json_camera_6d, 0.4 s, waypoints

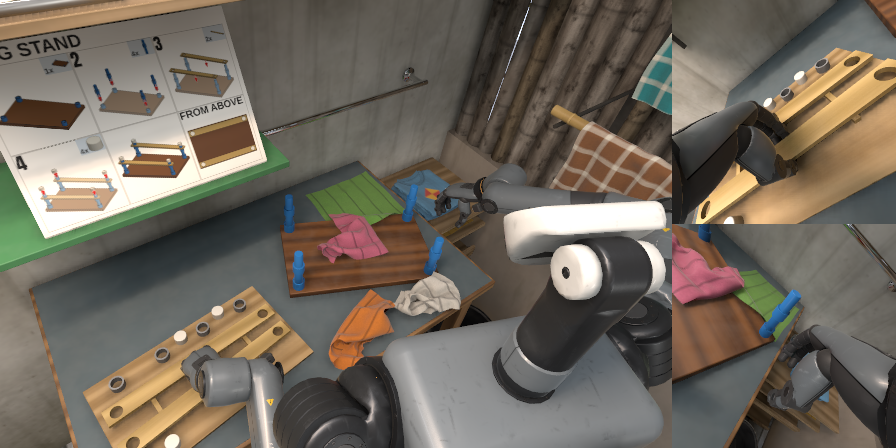R 322 -21 1250, -7 70 71, -63 -59 51, 46, tips 17 16 123, 26 78 124, 6 78 124, -15 78 121. L -254 326 922, -6 69 72, 67 56 -48, 30, tips 17 -24 123, 26 -70 125, 6 -70 125, -15 -69 122. Base. Camera 1730, 7 -70 -71
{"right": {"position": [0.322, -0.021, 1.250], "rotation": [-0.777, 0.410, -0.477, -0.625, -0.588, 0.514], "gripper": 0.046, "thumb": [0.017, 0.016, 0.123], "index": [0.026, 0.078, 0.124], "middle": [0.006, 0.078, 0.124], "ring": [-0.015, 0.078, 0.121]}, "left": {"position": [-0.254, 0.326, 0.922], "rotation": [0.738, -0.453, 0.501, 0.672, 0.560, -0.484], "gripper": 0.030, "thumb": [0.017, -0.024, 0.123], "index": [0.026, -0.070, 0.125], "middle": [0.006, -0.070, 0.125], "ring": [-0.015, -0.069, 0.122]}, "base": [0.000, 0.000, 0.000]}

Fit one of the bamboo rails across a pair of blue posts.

{"right": {"position": [0.323, -0.020, 1.250], "rotation": [-0.772, 0.416, -0.480, -0.632, -0.584, 0.510], "gripper": 0.046, "thumb": [0.017, 0.016, 0.123], "index": [0.026, 0.078, 0.124], "middle": [0.006, 0.079, 0.124], "ring": [-0.016, 0.079, 0.121]}, "left": {"position": [-0.269, 0.282, 0.910], "rotation": [0.738, -0.448, 0.505, 0.671, 0.563, -0.482], "gripper": 0.016, "thumb": [0.020, -0.052, 0.113], "index": [0.025, -0.053, 0.119], "middle": [0.006, -0.062, 0.122], "ring": [-0.015, -0.065, 0.121]}, "base": [0.000, 0.000, 0.000]}
